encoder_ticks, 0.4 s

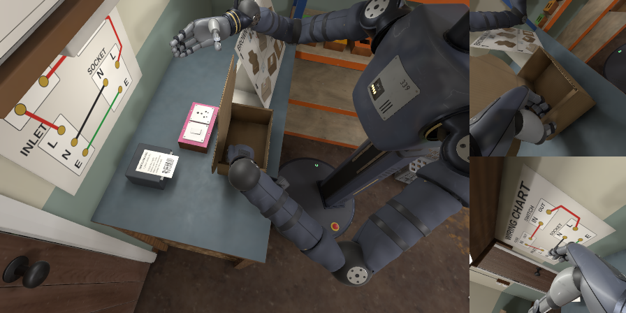R joints 35 43 -20 112 -120 34 -82, 609 -148 348, 29 95 8, 95 -28 -13, 96, tips 15 -12 123, 21 106 124, 4 106 125, -13 107 122, -28 104 102. L joints 49 31 -48 95 85 -82 -64, 505 76 73, 17 -6 -98, 32 95 0, 5, tips 16 -36 124, 21 -56 125, 4 -56 125, -13 -55 122, -28 -55 109. Torso joints 714. Base. Camera 591 381 751, -10 -45 -89, -99 11 5
2442,2532,1822,3326,682,2440,1116,96,15,-12,123,21,106,124,4,106,125,-13,107,122,-28,104,102,2606,2403,1503,3130,3010,1115,1318,5,16,-36,124,21,-56,125,4,-56,125,-13,-55,122,-28,-55,109,714,0,0,2048

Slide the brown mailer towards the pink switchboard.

2442,2532,1822,3327,682,2441,1116,96,15,-12,123,21,106,124,4,106,125,-13,107,122,-28,104,102,2605,2424,1518,3113,3029,1105,1284,0,17,-52,118,20,-47,121,4,-52,123,-13,-52,121,-28,-53,109,714,0,0,2048
